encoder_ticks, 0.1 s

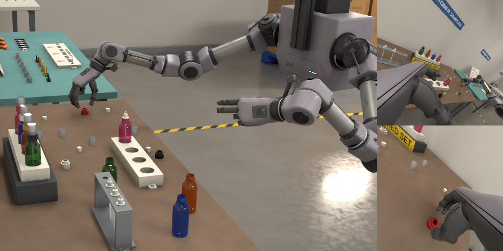R joints 51 31 51 32 -71 -20, 659 -557 44, 0 0 -100, 100 0 0, 42, tips 15 19 124, 23 76 125, 5 75 125, -11 40 66, -27 37 59. L joints 25 42 115 100 -71 45, 501 203 250, -26 -90 -34, -96 27 0, 96, tips 15 12 123, 26 -105 124, 5 -106 125, -11 -40 66, -27 -38 60. Torso joints 388. Base. Camera 1513 1493 787, -51 -79 -35, -85 53 5
2629,2403,2628,2418,1245,1817,42,15,19,124,23,76,125,5,75,125,-11,40,66,-27,37,59,2334,2527,3360,3190,1240,2556,96,15,12,123,26,-105,124,5,-106,125,-11,-40,66,-27,-38,60,388,0,0,2048

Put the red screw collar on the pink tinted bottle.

2632,2405,2614,2418,1255,1810,41,15,19,124,23,76,125,5,75,125,-12,40,65,-27,37,59,2335,2526,3360,3190,1239,2555,96,15,12,123,26,-105,124,5,-106,125,-11,-40,66,-27,-38,60,388,0,0,2048
